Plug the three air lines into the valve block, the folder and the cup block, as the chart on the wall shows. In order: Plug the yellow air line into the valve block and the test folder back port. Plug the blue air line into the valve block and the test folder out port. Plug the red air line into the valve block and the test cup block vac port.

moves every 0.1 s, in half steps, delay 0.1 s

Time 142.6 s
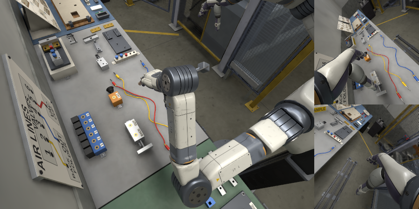C559 R565621435500600500448500585096t515488623i521606624m504606625r487607622l472604602e657594430 L506630340500600500552500415096t515512623i521394624m504394625r487393622l472396602e531642266

hold
B501500502
B503500506
B505500511
B508500518
B511500524
B514500530
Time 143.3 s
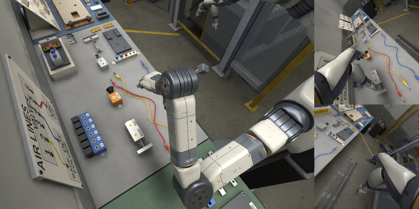C559 R560620434500600500445500584096t515488623i521606624m504606625r487607622l472604602e653594431 L505630337500600500555500416096t515512623i521394624m504394625r487393622l472396602e531642263

B517499535
B521498541
B525498546
B528496551
B531494556
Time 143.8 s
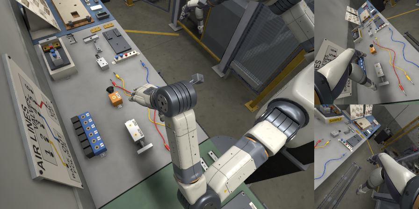C559 R544620428500600500436500577096t515488623i521606624m504606625r487607622l472604602e633594438 L500630326500600500564500423096t515512623i521394624m504394625r487393622l472396602e536642255

B535493560
B539491565
B541487568
B544484572
B548481576
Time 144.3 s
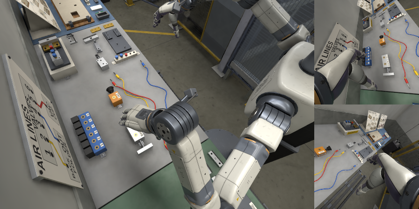C559 R515620417500600500421500561096t515488623i521606624m504606625r487607622l472604602e599594447 L495630307500600500579500439096t515512623i521394624m504394625r487393622l472396602e546642247

B550476579
B551471581
B551468582
B552463586
B550458586
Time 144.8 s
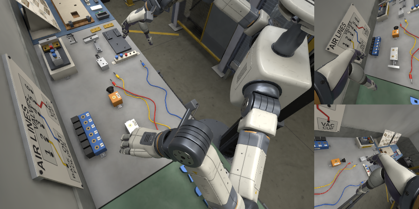C559 R482621400500600500405500533096t515488623i521606624m504606625r487607622l472604602e557594454 L498630289500600500595500467096t515512623i521394624m504394625r487393622l472396602e564642248

B548454587
B546452587
B543449587
B539445588
B535443587
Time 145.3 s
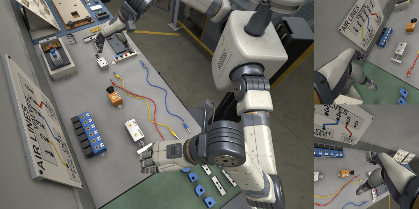C559 R464621384500600500400500504096t515488623i521606624m504606625r487607622l472604602e516593457 L511630282500600500600500496096t515512623i521394624m504394625r487393622l472396602e589642263

B531443585
B526444583
B521444582
B517446580
B513449576
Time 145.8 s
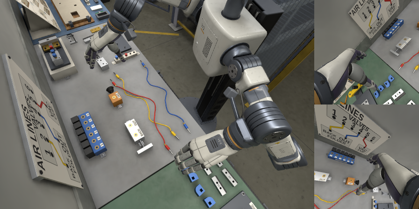C559 R459621366500600500405500470096t515488623i521606624m504606625r487607622l472604602e487594454 L537630287500600500595500530096t515512623i521394624m504394625r487393622l472396602e616642293

B509452573
B506455569
B503458566
B501461562
B499466558
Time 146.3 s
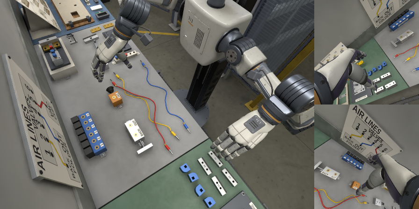C559 R468621355500600500416500446096t515488623i521606624m504606625r487607622l472604602e471594447 L565630299500600500584500554096t515512623i521394624m504394625r487393622l472396602e638642325

B498470553
B497474547
B496477543
B497481537
B497485531
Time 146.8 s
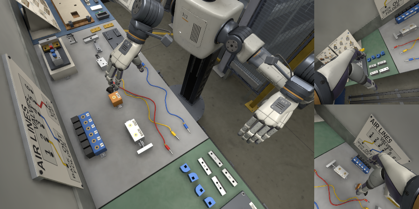C559 R481621349500600500428500431096t515488623i521606624m504606625r487607622l472604602e466594440 L586630312500600500572500569096t515512623i521394624m504394625r487393622l472396602e654642352

B496488525
B497491520
B499493514
B499496508
hold
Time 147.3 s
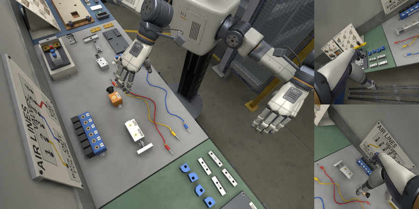C559 R489620347500600500434500425096t515488623i521606624m504606625r487607622l472604602e466594437 L597630320500600500566500575096t515512623i521394624m504394625r487393622l472396602e660642365

hold
hold
hold
hold
hold
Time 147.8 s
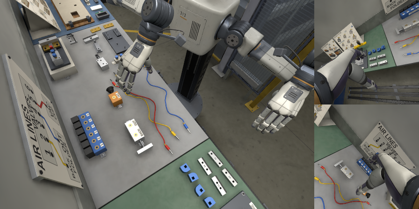C559 R489621347500600500434500424096t515488623i521606624m504606625r487607622l472604602e466594437 L597630320500600500566500576096t515512623i521394624m504394625r487393622l472396602e661642366

Li499500500m500505500r500501500
Li497500500m500529496r500518501l500505503
Li496500500m501553477r501547490l503533506
Li495500500m502551460r502562461l507560489
Lm502529456r502542450l507556459
Lr501515459l502527455
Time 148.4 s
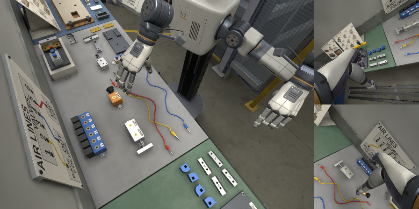C559 R489621347500600500434500424096t515488623i521606624m504606625r487607622l472604602e466594437 L597630320500600500565500576076t515512623i517395624m505447602r488444608l476434607e661642366

Lm500501490r501502482l501504474
Lm500501497
Lr500500498l501500498
hold
Lr500500499l500500498
Ri499500500m500496500 Ll500500498
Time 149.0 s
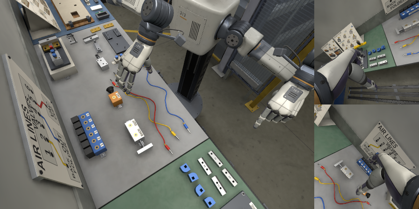C559 R489621347500600500434500424096t515488623i521606624m504606625r487607622l472604602e466594437 L597630320500600500566500576072t515512623i515395624m506457574r490460567l479461562e661642366

Ri497500500m500476497r500484501l500495502
Ri496500500m501450480r500456492l502471507 Ll500500498
Ri495500500m502446456r502439465l506443491
Rm502468457r503454448l507443463
Rm501489475r502481459l504469455
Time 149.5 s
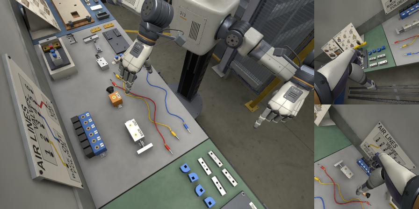C559 R489621347500600500434500424074t515488623i516605624m505548592r489548599l476556602e466594437 L597630320500600500566500576072t515512623i515395624m506457574r490460566l478461560e661642366

Rl500494469
Rm500499495l500500490
Rm500500496r500500496l501501496
Rr500501497l501500498
Rr500500498
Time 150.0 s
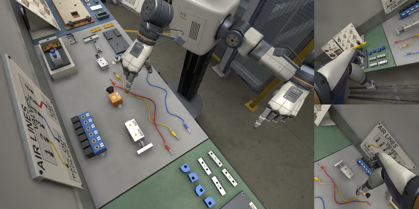C559 R489621347500600500434500424072t515488623i515605624m506544574r490540567l479539561e466594437 L597630320500600500566500576072t515512623i515395624m506457574r490460566l478461559e661642366

Rr500500499l500500499
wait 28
Le494508495
Le489514491
Le483518486
Le485518489
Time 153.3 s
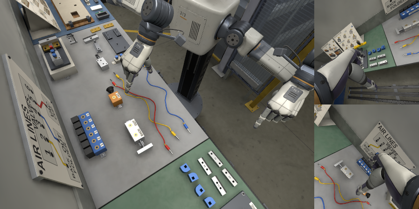C559 R489621347500600500434500424072t515488623i515605624m506544574r490540566l479539560e466594437 L597630320500600500565500576072t515512623i515395624m506457574r490460566l478461559e659643365

Rt500504501i500492501 L500502498t500496502i500508502e483516488
R497504506t500512501i500483498 L503516492502498500500t500488501i500517498e488520495
R493510515502500502500t500512501i500484496 L503534484502496500500t500487501i500516497e501524508
R483520529504502504500t500511499i501485486 L505556472504492498500t500488500i500513489e508528517
R478528540505502507500t500510493i501488485 L503572464504490498500t500494499i501512485e503536516
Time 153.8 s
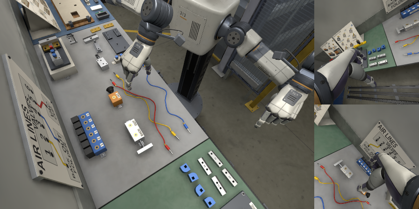C559 R488622348499600500434500424053t515498624i515589622m506544574r490540566l479539560e465594437 L598633318500600501564500577053t515502626i515411623m506457574r490460566l478461559e657648364

R469542555507502507500t500512485i501490489 L496580461504490496500t500498497i501511488
R461554569509502509500t500511484i501490496 L485578464505490492500t500494493i501510494
R457560574511504509500t501511489i501495499 L474564477505494490500t500489484i501509499
R457562576511504509500t501511495i500495500 L463552489503496488500t501490484i501505499
R459562575509504509500t501507499i500499500 L452542498501500486500t501491489i501503499
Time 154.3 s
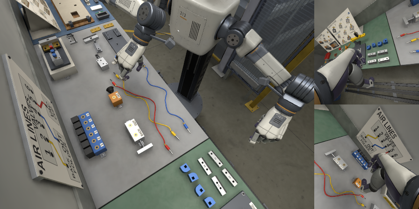C559 R481631361493600506433500426028t516515609i517572608m506544574r490540566l479539560e453597447 L596651310503600506558494581034t516492620i517428608m506457574r490460566l478461559e657654366

R461562571509502507500t500502499i501493498m500500499r500500499l500500499 L447536505499502486500t501491496i500501500
R466554559507502507500t499497500i500498500m500499500r500501500l501500500 L451528509497504490500t500495500i500502500
R473544548508502505500t500502500m500500501 L457522512497504492500t500494499i501509497m500500498r500500498l501499499e503448490
R480536540506502505500t501504500m500500501r500500501 L463520511497504492500t500497500i500501500m500499500r500499500l501500500e495462487
R478538542506502505500 L463524511497504492500t500499499i500500501m500500501r500499500e480498480
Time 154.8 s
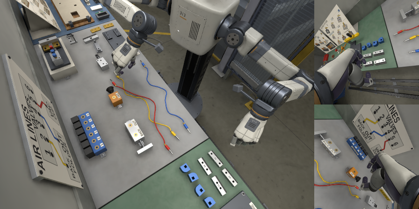C559 R470648381486598514431501428019t516522606i517567607m506543574r490540566l479539559e443602458 L584661311516599505558487580016t516477607i518435607m506457574r490460566l479461559e658641364

R471552554507502507500t500506498i501493497m500500499r500500499l500500499 L446532515493508489500t501499500i499495501r500500501l500500501
R462566565509502507500t500499500i500500501r500500499 L428542523489512485500
R459570569509504509500t500500501i500501501m500500501l500500501 L417548526488514481500i500498500
R461572569509504509500m500500501r500500501l500500501 L417552530484514480500
R464572567509502509500 L417554530480514482500
